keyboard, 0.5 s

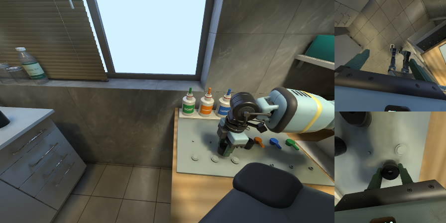R 234 411 301, 0 100 0, 5 0 -100, 43. L -321 106 -25, 0 100 0, 84 0 54, 110. Base. Head -33 36. Camera 457, 0 59 80, 100 0 0

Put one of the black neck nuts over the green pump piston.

R> a15 r80 w39 q15 x6
